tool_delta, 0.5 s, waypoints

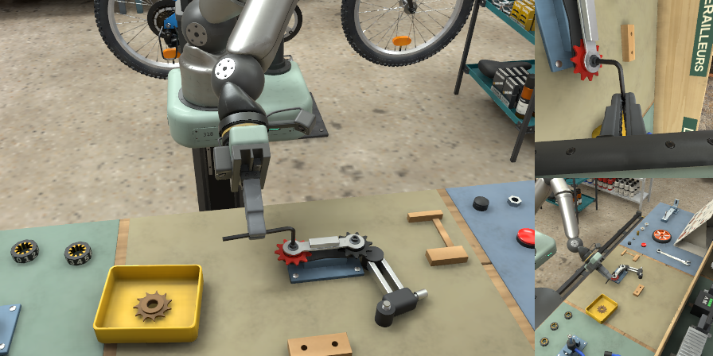R -18 471 498, 12 50 -86, 10 -87 -49, 4. Base. Camera 1426, -1 62 79, 100 1 0

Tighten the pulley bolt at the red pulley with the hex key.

R500500501500507497496 B500500500
